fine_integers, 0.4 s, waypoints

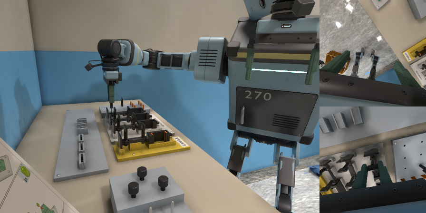R 339 -601 98, 0 -1 -100, -63 -77 1, 27. L 432 -4 250, 0 0 -100, 0 -100 0, 110. Base. Camera 969 -13 300, -84 -47 -27, -49 87 2
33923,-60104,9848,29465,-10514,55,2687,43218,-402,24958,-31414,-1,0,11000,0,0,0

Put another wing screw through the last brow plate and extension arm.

33932,-60104,8751,29466,-10517,59,0,43224,-401,24958,-31410,2,-6,11000,2,-1,0
